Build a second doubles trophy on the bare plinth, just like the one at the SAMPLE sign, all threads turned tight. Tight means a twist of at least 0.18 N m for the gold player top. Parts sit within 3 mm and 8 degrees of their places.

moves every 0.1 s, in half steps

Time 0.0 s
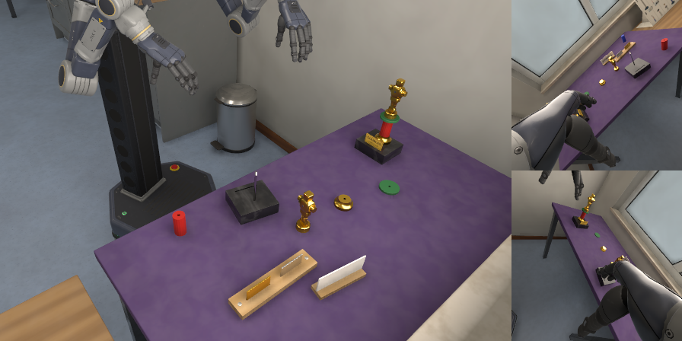C541 R452637485503600502597497477096t515488623i521606624m504606625r487607622l472604602e380646504 L528631534498600494457504590096t515512623i521394624m504394625r487393622l472396602e493637606

R499498502 L499498502
Lm500502500
Li498500500m500519499r500511501l500502501
Li496500500m500544485r500542494l502524507
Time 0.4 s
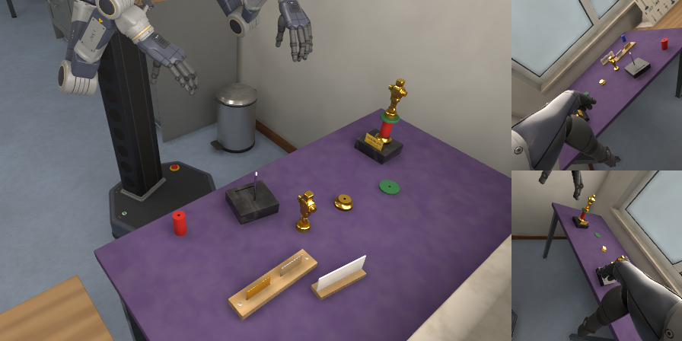C541 R452636485503600502597498477096t515488623i521606624m504606625r487607622l472604602e380646503 L528631533498600494457504590096t515512623i521394624m504400625r487396622l472396603e493637606

Li495500500m502554462r502563467l506554496
Lm502540457r503549448l507560468
Li498500500m502516470l505537455
Lr501503481l501510466
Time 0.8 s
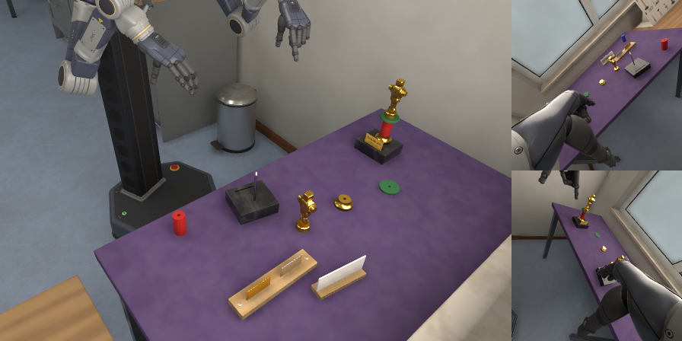C541 R452636485503600502597497477096t515488623i521606624m504606625r487607622l472604602e380646503 L528631533498600494457504590071t515512623i516395624m506456579r490460572l479463569e493637606

Lm500501494l500500486
Lm500500496r500500498l500498495
Rm500498500 Lm500500497r500499496l500499497
Ri498500500m500481499r500489501l500498501
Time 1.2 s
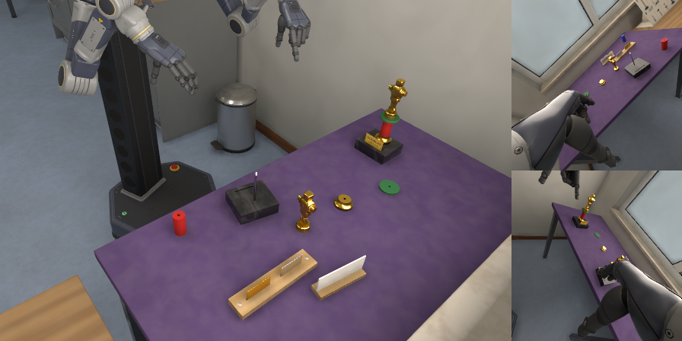C541 R452636485503600502597497477096t515488623i521606624m504604625r487606622l472604602e380646503 L528631533498600494457504590072t515512623i515394624m506456575r490460568l478461560e493637606

Ri496500500m500456485r500458494l502476507 Lr500500498
Ri495500500m502446462r502437467l506446496 Lr500500499
Rm502460457r503451448l507440468
Ri498500500m502484470l505463455
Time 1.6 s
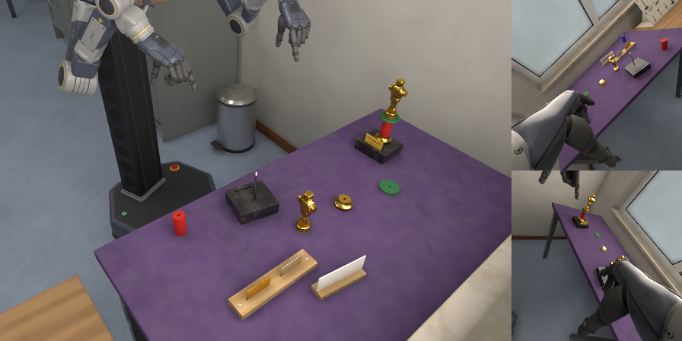C541 R452636485503600502597497476072t515488623i516604624m506545585r490540580l478541585e380646503 L528631533498600494457504590072t515512623i515394624m506456575r490460566l478461560e493637606

Rl501490466
Rm500499494l500500486
Rm500500496r500500498l500502495
Rm500500497r500501496l500501497 B503498498
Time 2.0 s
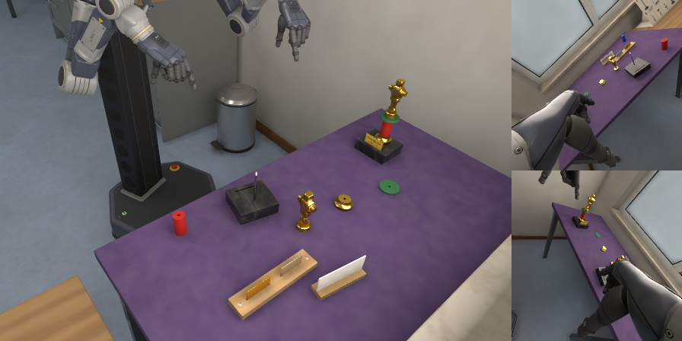C541 R452636485503600502597497476072t515488623i515606624m506544575r490540570l479539561e380646503 L528631533498600494458504590072t515512623i515394624m506456575r490460566l478461560e493637606

B510494491
Rr500500498 B519488483
R501504494r500500499 B529481475
B537475467
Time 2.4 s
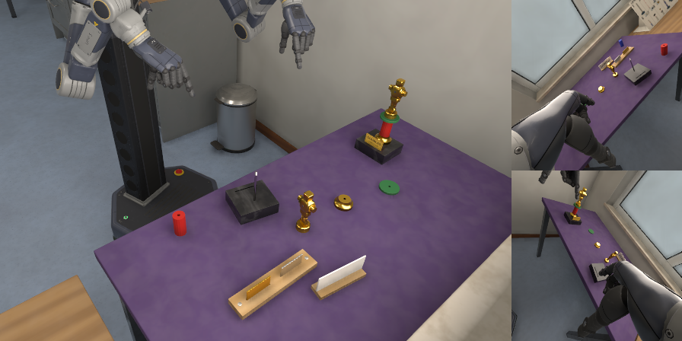C541 R451636473503600501596497471072t515488623i515606624m506544575r490540566l478539560e381646497 L531631517497600494463505593072t515512623i515394624m506456575r490460566l478461560e499637594

B543471461
B548467457
B552465454
B553464452
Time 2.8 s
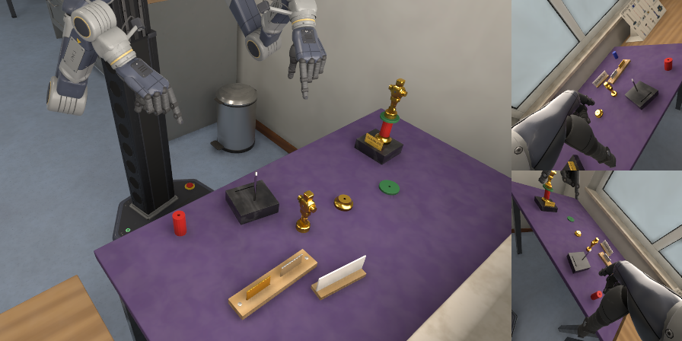C541 R448637444503600501591498458072t515488623i515606624m506544575r490540566l478539560e381646478 L533631476497600495476504597072t515512623i515394624m506456575r490460566l478461560e511637559

B552464452
B551465454
B547468458
L497498505 B542472462
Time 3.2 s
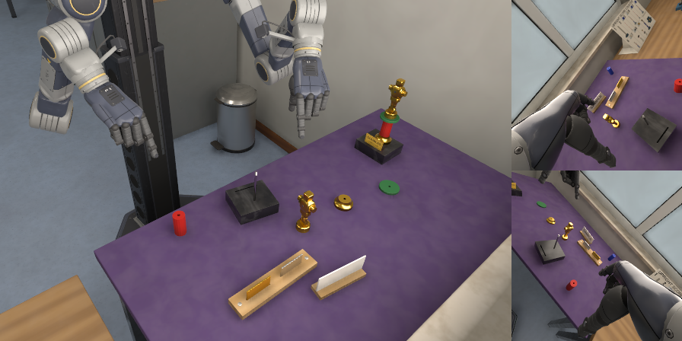C541 R440637415504600501584498446072t515488623i515606624m506544575r490540566l478539560e379646459 L529631436496600496489504599072t515512623i515394624m506456575r490460566l478461560e518637521

B535476468
B528482476
B518488484
B509495492
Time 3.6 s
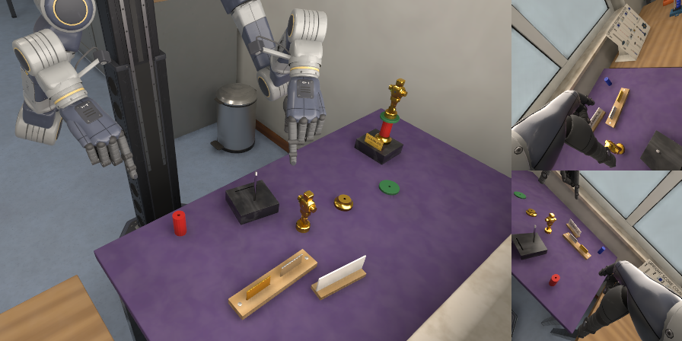C541 R435637402504600501580498440072t515488623i515606624m506544575r490540566l478539560e377646448 L525631417496600496496504600072t515512623i515394624m506456575r490460566l478461560e520637499

hold
hold
hold
hold
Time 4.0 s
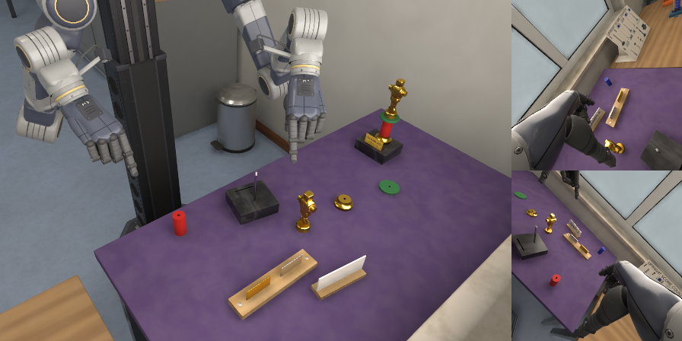C541 R435636403504600501580497440072t515488623i515606624m506544575r490540566l478539560e377646448 L525631418496600496496504600072t515512623i515394624m506456575r490460566l478461560e521637498

hold
hold
hold
hold
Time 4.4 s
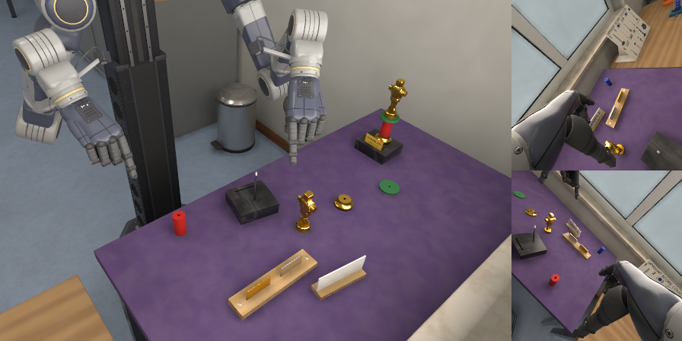C541 R435637402504600501580498440072t515488623i515606624m506544575r490540566l478539560e376646448 L525631417496600496496504600072t515512623i515394624m506456575r490460566l478461560e521637498

hold
R520508499503504496500t500502500i500499500 L509510509497494504500t500498500i500501500
R541518493507510493500t500510501i500491501 L520520515493486509500t500490501i500509501
R558526492511514489500t500513501i500488501 L531530522490480515500t500487501i500512501
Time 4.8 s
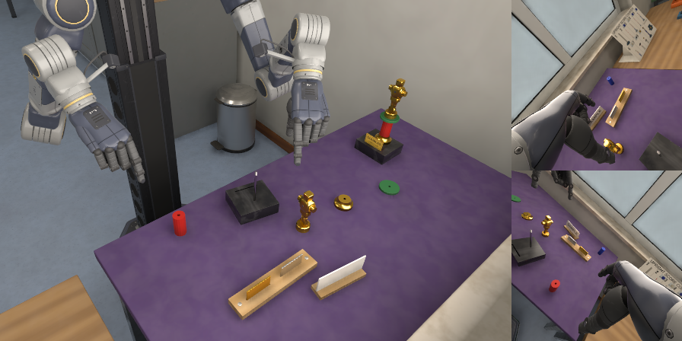C541 R442639401507600504577497436062t515494624i515599625m506544575r490540566l478539560e379647448 L528634419491599492489507599062t515506624i515401625m506456575r490460566l478461560e519639501

R570532489514516488500t500515501i500485501 L536536529488478517500t500485501i500515501
R580536487514518486500t500513500i500486500 L540540532487474519500t500487500i500514500
R587540485514520484500t500513500i500487500 L542544532487472520500t500495500i500505500
R584542487517522482500t500512500i500489500m500500499r500500499l501500499 L542546532485472520500t501481499i501518499m500500498r500500498l501500498
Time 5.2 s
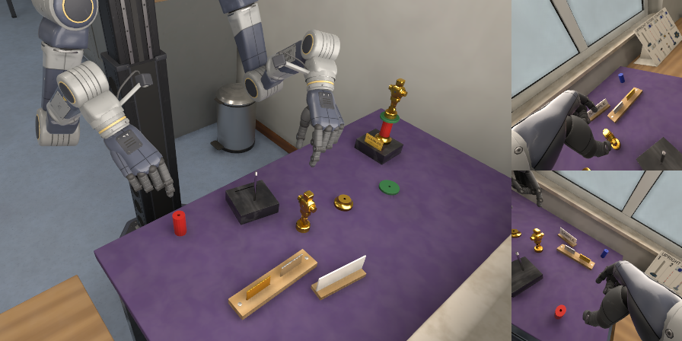C541 R460648399519597515567498426036t515511624i515581625m506544574r490540566l478539560e386649448 L536644425479596479468513594041t515492624i515415625m506456574r490460566l478461560e511646511

R580542488517524480500t500503500i500497500m500500499r500499500l501500500 L540544534485472518500t500496500i500504500m500500499r500500499l501500500
R572540489517526480500t500509499i500490499r500500499l500500499 L540544534485472518500t501482498i501518498m500500498r500500498l500500498
R564538490519526480500t500499500i500501500m500500501r499500500l500499500 L540544534485472520500t499505500i499495500m500500501r500500501l500500501
R551534493519524480500r500501500l500499500 L542546534487472520500
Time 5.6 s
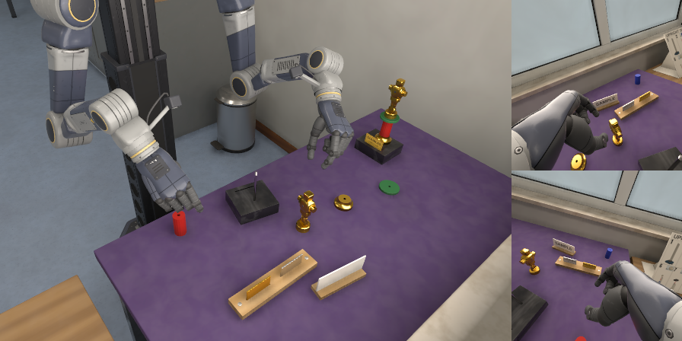C541 R476657397536590523552501415028t515517624i515576625m506544574r490540566l479539559e392651450 L545653431471589464446517583026t515482624i516425625m506456573r490460565l479461559e501651520

R541534495517524480500r500500501l500500501 L540546532487472520500t499509501
R530538500515524478500l500501500 L538546531485472518500
R519540507513520476500 L538546531487472519500
R492530511507516479500 L533538529490476517500
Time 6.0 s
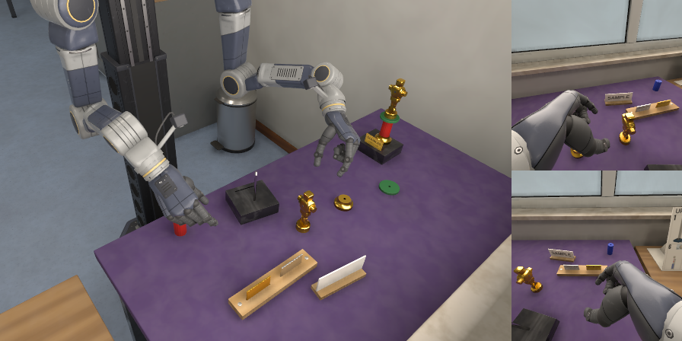C541 R483665397554580526539504408032t515514624i515579625m506544575r490540566l478539560e401653464 L554663437468580449428515568035t515488625i515419625m506456574r490460566l479461560e493652524

R467522518502512482500 L525528524490482513500
R455520522502510484500 L522526519490484511500
R440518526504510484500 L526530520490480513500
R419516530504510482500 L531538524490476517500
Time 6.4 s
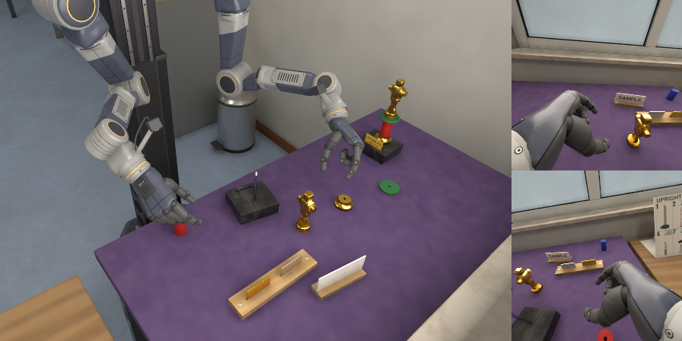C541 R472669402566572523531502405032t515514624i515579625m506544575r490540566l478539560e420646489 L560670441468572438418512556035t515488625i515419625m506456574r490460566l479461560e490653526

R407516532503510480500 L534544529487474519500
R407520532503512478500 L536544531487472519500
R420524528505510480500 L533540529488474517500
R437528522504506486500 L527534524490478515500
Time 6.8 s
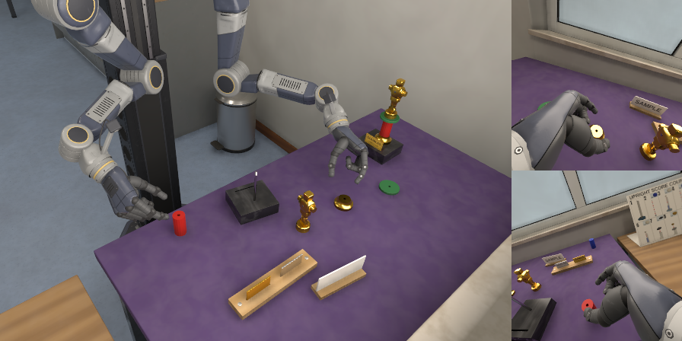C541 R453673408577561518523500403032t515514624i515579625m506544575r490540566l478539560e427639497 L568679447473561426407504537035t515488625i515419625m506456574r490460566l479461560e487653527

R456528514501504492500 L520526517492484511500
R475526507501502494500 L513516512495490507500
R490520503 L507510507497494504500
R496510501500500498500
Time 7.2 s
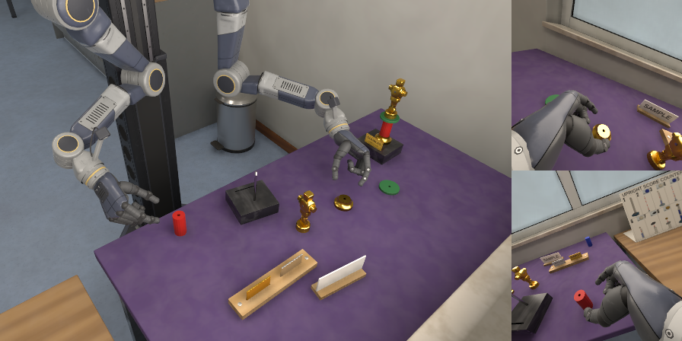C541 R449678409580558517521500402032t515514624i515579625m506544575r490540566l478539560e428640496 L571682449475557422405500531035t515488625i515419625m506456574r490460566l479461560e487653527

hold
L498498502
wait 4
R498498500 L496498499
L496496499
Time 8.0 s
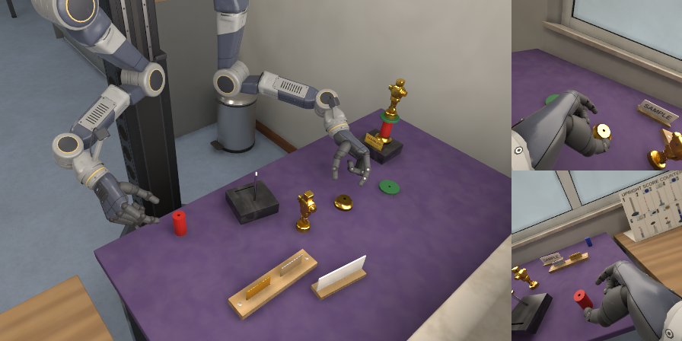C541 R449678409580557517521500402032t515514624i515579625m506544575r490540566l478539560e428640496 L571682449475558422405500531035t515488625i515419625m506456574r490460566l479461560e487653527

hold
L498498502
hold
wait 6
R510506503e508496501 L495506489
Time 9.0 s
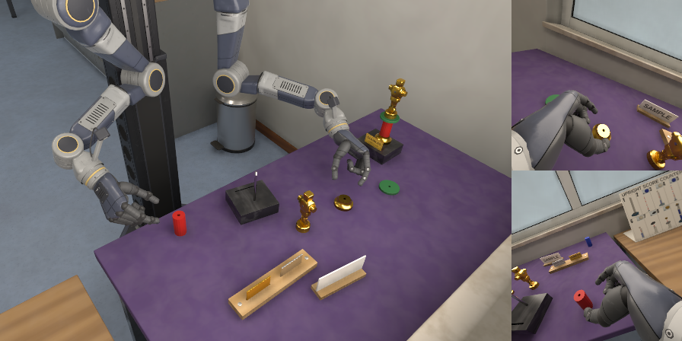C541 R449678409580557517521500402032t515514624i515579625m506544575r490540566l478539560e428640496 L571682449475558422405500531035t515488625i515419625m506456574r490460566l479461560e487653527

R524514505e509492505 L495514477
R534520504e507492509 L496524473
R536524505 L495530475
R533524506 L494532481500498500500
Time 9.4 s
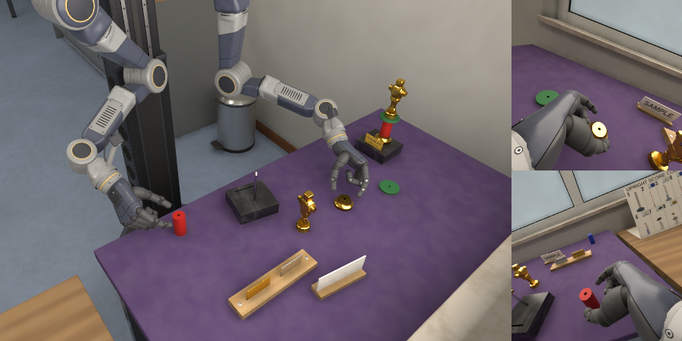C541 R457683410580557517521500402032t515514624i515579625m506544575r490540566l478539560e430638498 L570688443475558422405500531035t515488625i515419625m506456574r490460566l479461560e489653526

R529522506 L495530489
R522516505 L497524496
R516512504 L498518500
R508506503
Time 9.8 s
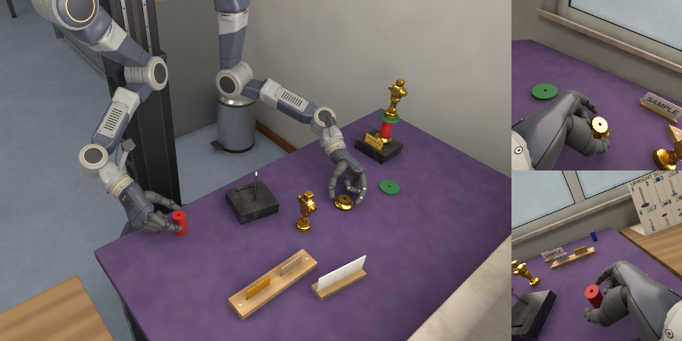C541 R462687411580557517521500402032t515514624i515579625m506544575r490540566l478539560e430637499 L570693442475557422405500530035t515488625i515419625m506456574r490460566l479461560e490653526

L498502502
hold
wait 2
Lt500494500i500505501
hold
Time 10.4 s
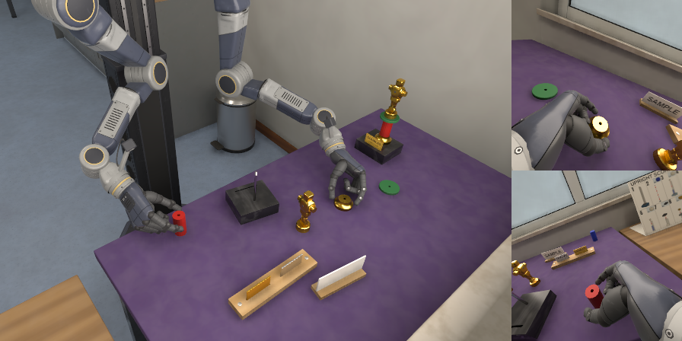C541 R462687411580557517521500402032t515514624i515579625m506544575r490540566l478539560e430637499 L570693442475558422405500530031t515485625i515422626m506456574r490460566l479461560e489653526

Lt500494500i500505500
Lt500495500i500507500
Lt500496500
L498498500t500496500i500506500
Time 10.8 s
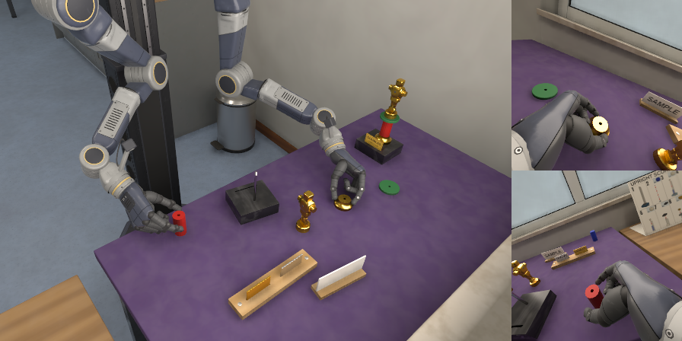C541 R462687411580557517521500402032t515514624i515579625m506544575r490540566l478539560e430637499 L570693442475558422405500530022t515479625i515429626m506456574r490460566l479461560e489653526

Lt500495500i500507500
Lt500498500i500502500
Lt501493498i501508498m500500499r500500499l500500499
Lt501486497i502514496m500500497r500500497l500500497
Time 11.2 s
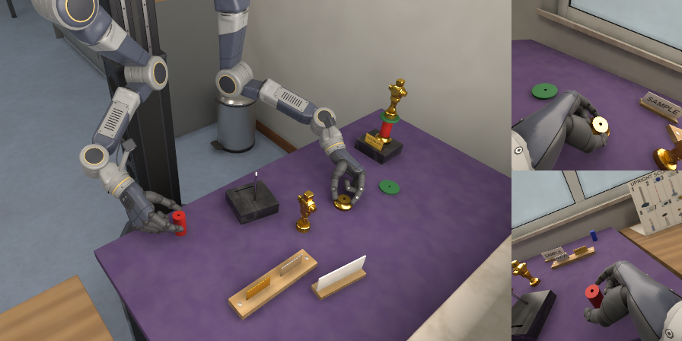C541 R462687411580557517521500402032t515514624i515579625m506544575r490540566l478539560e430637499 L570693442475558422405500530019t515478625i515431626m506456574r490460566l479461559e489653526

Lt502480495i503520494l501500497
Lt501480495m500500497r500500497
Lt501479495i502520494m500500497r500500497l501499498
Lt502479494i502521493m500500497r500500497l500500498
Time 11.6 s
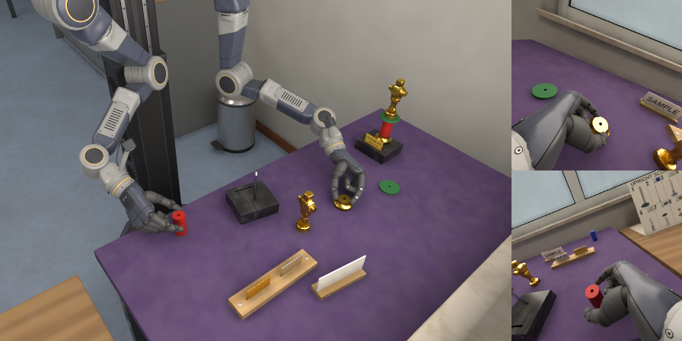C541 R462687411580557517521500402032t515514624i515579625m506544575r490540566l478539560e430637499 L570693442475558422405500530017t515477624i516432625m506456569r490460562l479460556e489653526

L496488501m500500497r500500497l500500498
L492468501500502500500t502478494m500500497r500500497l500500498
L478454497498504500500i503522493m500500497l500499498
L456448494498504500500m500500497r500499498l500499498
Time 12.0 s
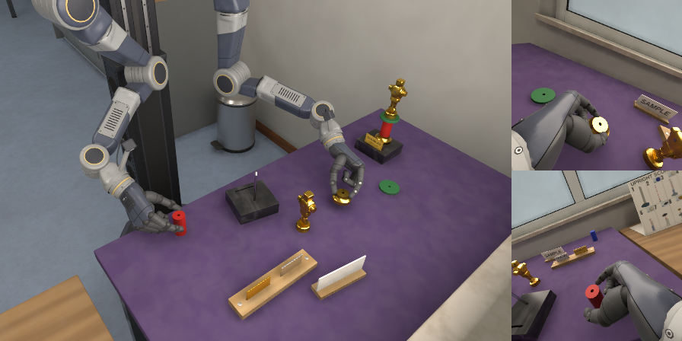C541 R462687411580557517521500402032t515514624i515579625m506544575r490540566l478539560e430637499 L566686442474557422405500532017t515476624i515432625m506456566r490460558l479460553e487653527

L439446492500508500500m500500497l500499498
L427446488500514500500
L421446487500518500500m500499499r499499499l500499499
L417448487500518500500
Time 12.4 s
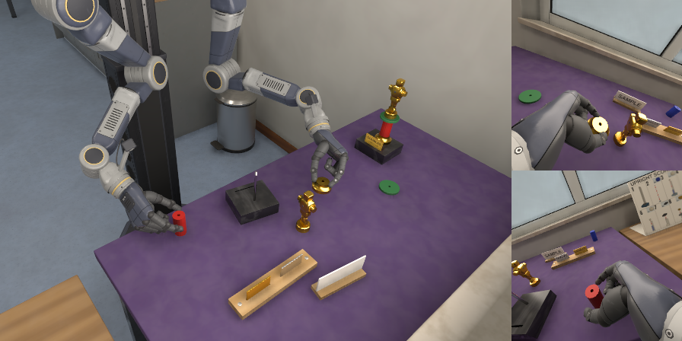C541 R462687411580557517521500402032t515514624i515579625m506544575r490540566l478539560e430637499 L550675439466558426409500541017t515476624i515432625m506456563r490459557l478459551e480653531

L417452489500514500500
L415452489498514502500r500499499
L415452487498516502500
L415454487500516500500
